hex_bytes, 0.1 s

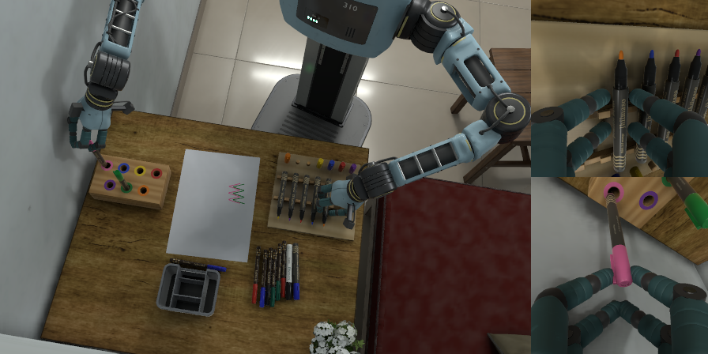R -385 1038 503, -46 82 -34, 49 -9 -87, 10, tips 17 -11 128, 19 15 131, -19 5 127, -19 -4 128. L 216 1205 415, -37 93 6, -92 -37 14, 17, tips 19 17 131, 19 -16 131, -19 -16 131, -19 16 131. Base. Camera 1235, 4 93 38, 100 -4 0

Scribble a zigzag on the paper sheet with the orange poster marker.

809801809800800800FFF800800800800800800800800800800800800800800800800800800D92800800800800800800800800800800800800800800800
